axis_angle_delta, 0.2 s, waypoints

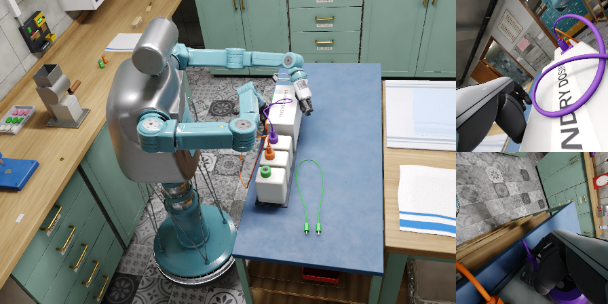R 455 69 921, 35 -37 -86, 14 93 -34, 3, tips 20 35 106, 19 59 108, 7 45 62. L 602 11 1009, 9 -33 -94, -24 91 -34, 13, tips 15 -28 106, 17 -68 107, 6 -44 74. Base. Camera 454 -1328 2158, -10 71 -69, 99 0 -15

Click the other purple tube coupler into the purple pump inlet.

right position: 1.5 -0.8 0.2; rotation: 0.13 -0.01 0.99 0.5; gripper: 0.0; thumb: 0.1 2.4 -1.5; index: 0.5 -2.5 -1.7; middle: 0.0 0.1 -0.1
left position: -0.3 0.1 -0.4; rotation: -0.36 0.36 0.86 0.1; gripper: 1.4; thumb: 0.2 0.2 0.0; index: 0.0 0.0 0.0; middle: 0.0 0.0 0.0
base: 0.0 0.0 0.0
